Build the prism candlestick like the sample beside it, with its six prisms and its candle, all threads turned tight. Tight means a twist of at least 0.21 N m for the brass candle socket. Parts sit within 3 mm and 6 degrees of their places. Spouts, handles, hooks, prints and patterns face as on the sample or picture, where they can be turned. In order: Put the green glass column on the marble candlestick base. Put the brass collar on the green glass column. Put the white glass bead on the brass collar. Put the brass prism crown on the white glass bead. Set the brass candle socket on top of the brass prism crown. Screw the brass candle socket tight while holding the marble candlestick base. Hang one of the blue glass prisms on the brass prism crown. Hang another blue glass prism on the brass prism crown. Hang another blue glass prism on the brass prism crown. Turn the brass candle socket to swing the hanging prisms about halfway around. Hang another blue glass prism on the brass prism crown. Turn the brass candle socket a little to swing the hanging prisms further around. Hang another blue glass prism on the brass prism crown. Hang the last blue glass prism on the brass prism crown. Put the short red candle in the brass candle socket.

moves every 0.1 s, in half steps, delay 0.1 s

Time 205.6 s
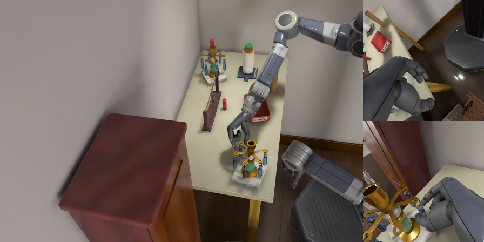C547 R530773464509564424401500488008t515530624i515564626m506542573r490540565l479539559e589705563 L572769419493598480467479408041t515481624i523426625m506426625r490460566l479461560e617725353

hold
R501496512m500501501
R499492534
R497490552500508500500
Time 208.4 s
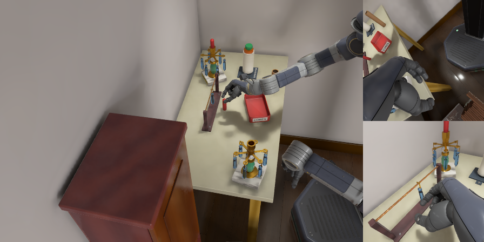C547 R520771532431572489485500599009t515530624i515564626m506543574r490540566l479539559e619754557 L572769419493598480467479408041t515481624i523426625m506426625r490460566l479461560e617725353

R494498544500536498500e465488487
R492502545500534498500
R485508547500534498500
R480516538500528498500
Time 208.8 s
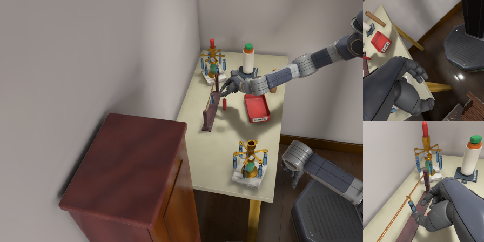C547 R518771544432573510516500599009t515530624i515564626m506543574r490540566l479539559e612752554 L572769419493598480467479408041t515481624i523426625m506426625r490460566l479461560e617724353

R475524526500516498500
R481520514500506500500
R493508505
hold
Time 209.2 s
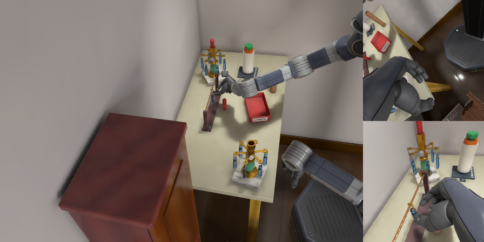C547 R513776549434573518526500596009t515530624i515564626m506543574r490540566l479539559e606750551 L572769419493598480467479408041t515481624i523426625m506426625r490460566l479461560e617725353

hold
R498504502
R492512503
R485516505
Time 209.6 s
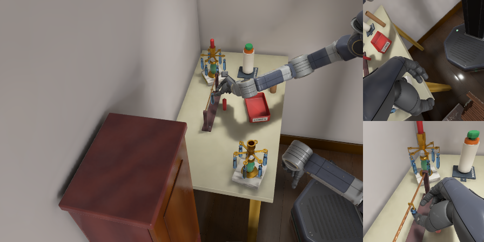C547 R513776549434573518526500597009t515530624i515564626m506543574r490540566l479539559e606750551 L572769419493598480467479408041t515481624i523426625m506426625r490460566l479461560e617725353

R481520506
R483518504500502500500
R490512503
R496506504
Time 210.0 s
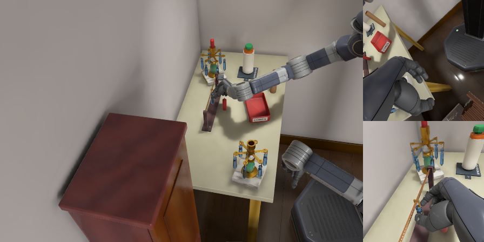C547 R509780550435573518527500596009t515530624i515564626m506543574r490540566l479539559e604750549 L572769419493598480467479408041t515481624i523426625m506426625r490460566l479461560e617725353

hold
hold
Rt500504500i500495500
Rt500505500
Rt500505500i500494500
